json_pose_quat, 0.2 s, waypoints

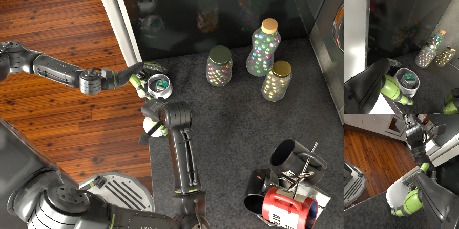R 386 -129 18, 0 0 -100, 15 99 0, 51, tips 16 3 125, 15 93 127, 7 45 63, -10 43 56, -22 42 51. L 501 -40 25, 26 -81 -53, -96 -27 -7, 94, tips 15 8 124, 24 -101 125, 6 -102 126, -10 -41 66, -21 -39 59. Camera 145 -502 942, 29 34 -90, 62 -78 -9
{"right": {"position": [0.386, -0.129, 0.018], "rotation": [0.001, 0.076, 0.997, -0.001], "gripper": 0.051, "thumb": [0.016, 0.003, 0.125], "index": [0.015, 0.093, 0.127], "middle": [0.007, 0.045, 0.063], "ring": [-0.010, 0.043, 0.056], "little": [-0.022, 0.042, 0.051]}, "left": {"position": [0.501, -0.040, 0.025], "rotation": [0.269, 0.686, -0.543, 0.402], "gripper": 0.094, "thumb": [0.015, 0.008, 0.124], "index": [0.024, -0.101, 0.125], "middle": [0.006, -0.102, 0.126], "ring": [-0.010, -0.041, 0.066], "little": [-0.021, -0.039, 0.059]}}

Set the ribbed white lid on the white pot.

{"right": {"gripper": 0.036, "thumb": [0.018, 0.034, 0.122], "index": [0.017, 0.065, 0.127], "ring": [-0.011, 0.043, 0.055], "little": [-0.021, 0.041, 0.052]}, "left": {"position": [0.497, -0.044, 0.025], "gripper": 0.084, "thumb": [0.015, 0.001, 0.125], "index": [0.024, -0.096, 0.125], "middle": [0.006, -0.098, 0.126]}}
